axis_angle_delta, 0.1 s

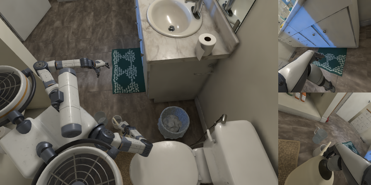R 235 -59 274, 1 0 -100, 5 100 0, 0, tips 15 49 121, 21 63 124, 5 62 124, -12 57 120, -27 63 109. L 442 300 592, 0 1 -100, -100 0 0, 96, tips 15 12 123, 21 -106 124, 4 -106 125, -13 -107 122, -28 -104 102. Camera 33 -455 1645, 36 33 -87, 64 -77 -3

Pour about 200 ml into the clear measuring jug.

right position: -3.0 2.5 -0.5; rotation: -0.49 0.06 0.87 1.1; thumb: 0.1 1.9 -0.9; index: 0.0 -2.2 -1.0; middle: 0.0 -1.0 -0.5; ring: 0.0 -0.2 -0.1; little: 0.0 0.0 0.0
left position: 0.0 0.0 0.0
